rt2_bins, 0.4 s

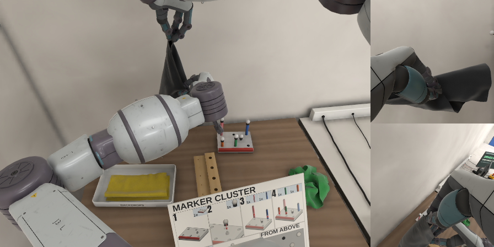R 802 110 604, 30 4 -95, 17 -99 1, 0, tips 19 47 154, 26 62 154, 6 58 154. L 763 97 411, 69 51 -51, -66 73 -17, 0, tips 20 -49 154, 33 -61 155, 7 -61 154. Base. Camera 28 240 931, 73 -14 -66, -24 -97 -6

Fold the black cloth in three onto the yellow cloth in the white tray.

0 128 128 128 128 128 128 255 128 128 128 128 128 128 128 128 128 128 128 128 128 128 128 255 128 128 128 128 128 128 128 128 128 128 128 128
